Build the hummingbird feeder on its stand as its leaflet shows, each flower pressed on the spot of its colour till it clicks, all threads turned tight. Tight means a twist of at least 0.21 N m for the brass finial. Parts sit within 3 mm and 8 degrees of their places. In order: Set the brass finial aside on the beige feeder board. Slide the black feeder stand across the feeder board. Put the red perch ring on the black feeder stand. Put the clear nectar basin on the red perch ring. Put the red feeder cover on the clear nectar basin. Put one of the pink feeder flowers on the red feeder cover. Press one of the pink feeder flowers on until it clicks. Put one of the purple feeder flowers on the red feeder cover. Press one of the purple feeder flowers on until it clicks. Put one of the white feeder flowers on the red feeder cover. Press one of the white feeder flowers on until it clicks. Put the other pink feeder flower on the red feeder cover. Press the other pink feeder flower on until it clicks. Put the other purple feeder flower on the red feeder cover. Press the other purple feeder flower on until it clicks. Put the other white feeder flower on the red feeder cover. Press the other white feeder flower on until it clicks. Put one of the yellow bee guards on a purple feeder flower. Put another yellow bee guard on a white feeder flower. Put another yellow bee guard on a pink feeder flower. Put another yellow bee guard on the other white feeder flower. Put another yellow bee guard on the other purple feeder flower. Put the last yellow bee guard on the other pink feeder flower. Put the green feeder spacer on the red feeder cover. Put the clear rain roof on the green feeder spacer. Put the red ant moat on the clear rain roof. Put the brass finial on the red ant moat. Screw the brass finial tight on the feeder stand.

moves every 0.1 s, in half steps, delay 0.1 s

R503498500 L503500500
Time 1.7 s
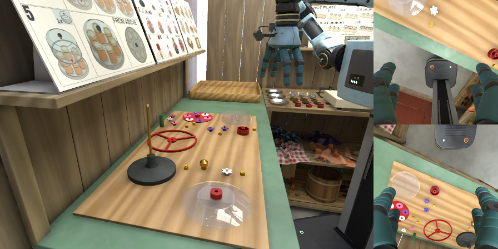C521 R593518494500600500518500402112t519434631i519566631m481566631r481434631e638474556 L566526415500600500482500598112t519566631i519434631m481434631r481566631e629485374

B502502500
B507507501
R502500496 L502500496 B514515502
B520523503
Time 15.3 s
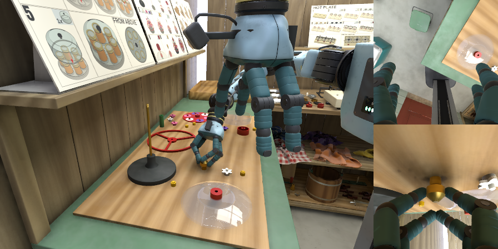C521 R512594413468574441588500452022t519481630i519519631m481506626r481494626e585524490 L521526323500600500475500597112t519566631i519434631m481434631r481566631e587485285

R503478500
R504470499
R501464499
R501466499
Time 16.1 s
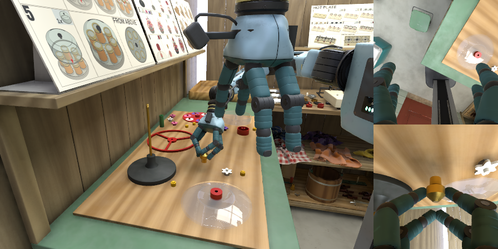C521 R512587413468574441588500452022t519481630i519519631m481506627r481494627e587524491 L521526323500600500475500597112t519566631i519434631m481434631r481566631e587485285

hold
R506476503
R512456511
R527444527
R543450545
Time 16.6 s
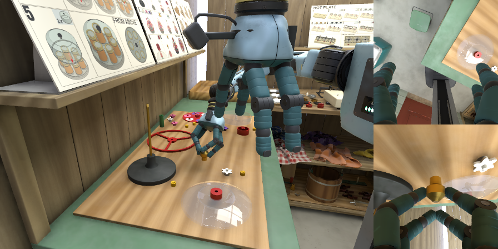C521 R512585414468574441588500452022t519481630i519519631m481506627r481494627e589524492 L521526323500600500475500597112t519566631i519434631m481434631r481566631e587485285

R563468567
R579488585
R588508595e635538500
R588526595
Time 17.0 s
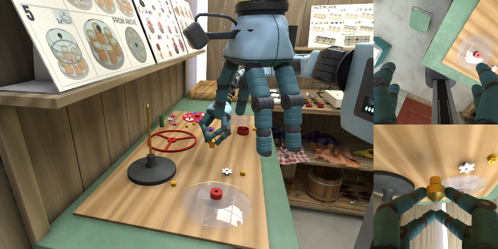C521 R521578424467574441587500451022t519481630i519519631m481506627r481494627e605528494 L521526323500600500475500597112t519566631i519434631m481434631r481566631e587485285

R578542583
R563552567
R542552543
R524546524e519506494
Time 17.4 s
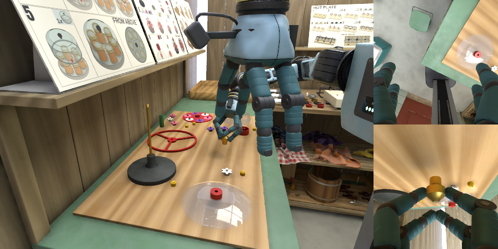C521 R534583438467574441587500452022t519481630i519519631m481506627r481494627e624532492 L521526323500600500475500597112t519566631i519434631m481434631r481566631e587486285

R512530511e506506497
hold
hold
hold
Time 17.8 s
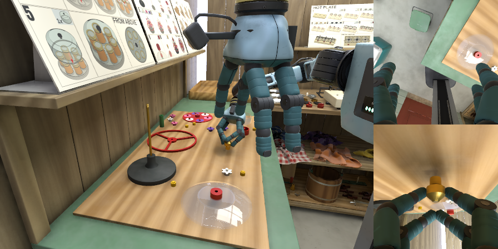C521 R536590441468574441588500452022t519481630i519519631m481506627r481494627e627533492 L521526323500600500475500597112t519566631i519434631m481434631r481566631e587486285

hold
R501508499
R501516499
R501520499
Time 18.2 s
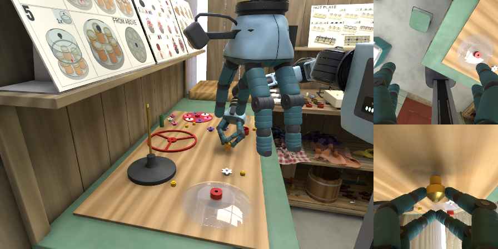C521 R536590442468574441588500452022t519481630i519519631m481506627r481494627e627533492 L521526323500600500475500597112t519566631i519434631m481434631r481566631e587486285

R503518497
R503512497
Rt500509497i500484494m500496498r500504498
Rt500503499i500495498m500499499r500501499
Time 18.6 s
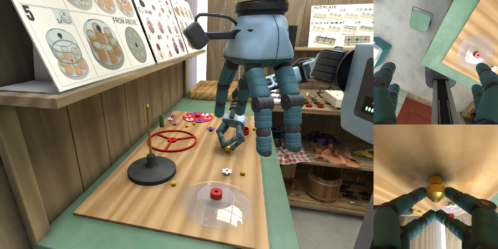C521 R536593441468574441588500452022t519481630i519519631m481506627r481494627e626533492 L521526323500600500475500597112t519566631i519434631m481434631r481566631e587486285

Rt500499500i500501500m500501500r500499500
Rt500497500i500503500m500503500r500497500
Rt500495500i500505500m500505500r500495500
Rt500492500i500508500m500514503r500486503
Rt500495500i500505500m500515503r500485503
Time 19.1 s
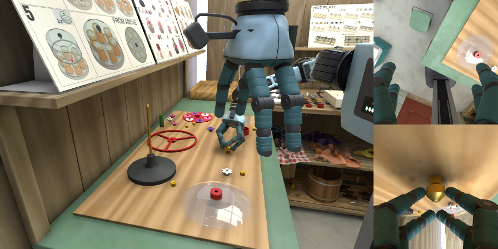C521 R536594441468574441588500452029t519478631i519522631m481509627r481491627e626533492 L521526323500600500475500597112t519566631i519434631m481434631r481566631e587486285

Rm500513503r500487503
Rm500508502r500492502
Rm500505501r500495501
Rm500503501r500497501
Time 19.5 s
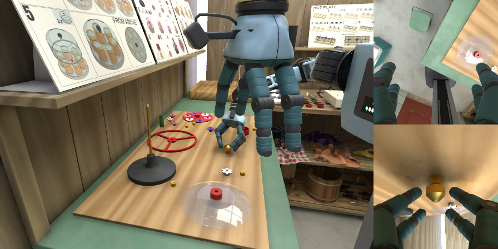C521 R536594441468574441588500452038t519473631i519527631m481524630r481476630e626533492 L521526323500600500475500597112t519566631i519434631m481434631r481566631e587486285

hold
hold
R508484512
R514466522t500497500i500503500m500504500r500496500
R520452531500502500500e537506488
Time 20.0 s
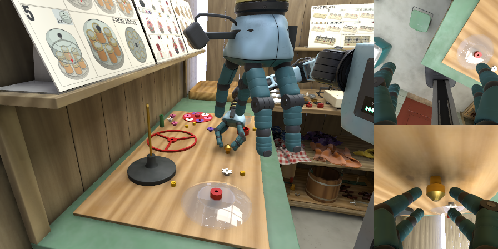C521 R537592442468574441588500452039t519472631i519527631m481527631r481473631e626533492 L521526323500600500475500597112t519566631i519434631m481434631r481566631e587486285

R520444531497504500500m500503500r500497500
R504440523496510501500
R485438511494518503500
R453444486494526505500
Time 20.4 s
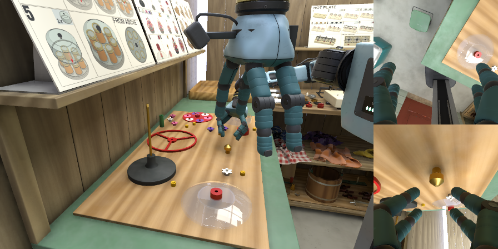C521 R539583447465573441586499449044t519470631i519530631m481530631r481470631e633533490 L521526323500600500475500597112t519566631i519434631m481434631r481566631e587485285

R424452463491532508500e455492516
R402464445491536508500e427488523
R390474435490538509500e405484523
R385486429491540511500e390476521
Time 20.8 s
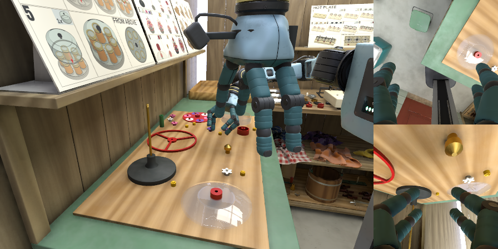C521 R526576442453570446575499434044t519470631i519530631m481530631r481470631e627532492 L521526323500600500475500597112t519566631i519434631m481434631r481566631e587486285

R385496426489540512500e378470513
R385506426491538514500e364470501
R386516425492536512500e358474488
R388524426492536512500
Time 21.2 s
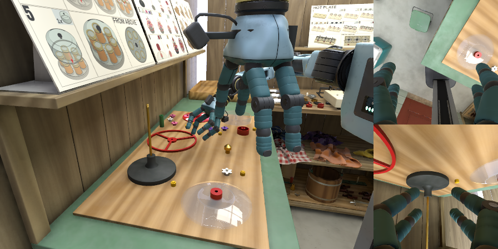C521 R505576431438565455559500419044t519470631i519530631m481530631r481470631e607527495 L521526323500600500475500597112t519566631i519434631m481434631r481566631e587485285

R390530429495534512500
R403532440495528512500
R418532448497522511500e389496449 Le499502501
R440528460497516508500e420510456
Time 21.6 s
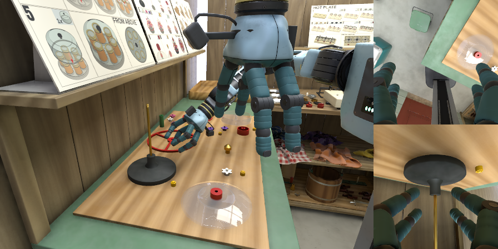C521 R487581420428560465543500410044t519470631i519530631m481530631r481470631e582523489 L521526323500600500475500597112t519566631i519434631m481434631r481566631e587485285

R458526471e445518466
R477516483e467514478
Re485510489
hold
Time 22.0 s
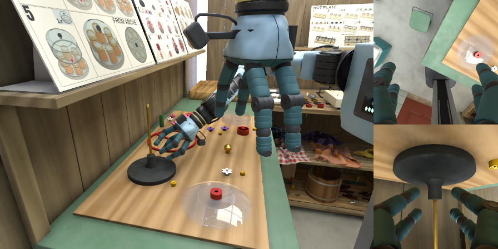C521 R480585416424557468538500408044t519470631i519530631m481530631r481470631e572524483 L521526323500600500475500597112t519566631i519434631m481434631r481566631e587485285

hold
hold
hold
R483506493
R467512487e471516477
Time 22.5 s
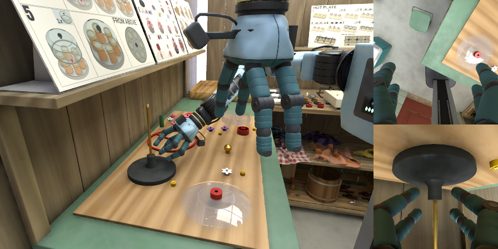C521 R479586416424557469538500408044t519470631i519530631m481530631r481470631e572525483 L521526323500600500475500597112t519566631i519434631m481434631r481566631e587486285

R449516479e459524467
R443516476500502500500e457528461
R447512477e462526464
R457506482e470522470
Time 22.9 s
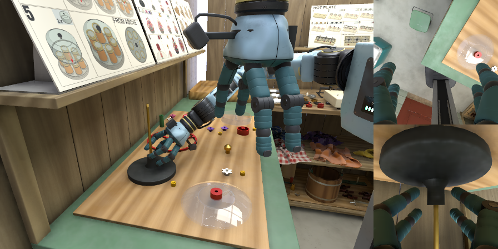C521 R472588413424557469538500408044t519470631i519530631m481530631r481470631e566528479 L521526323500600500475500597112t519566631i519434631m481434631r481566631e587485285

R467502484e473516473
R475500487e481514479
R483498491
hold
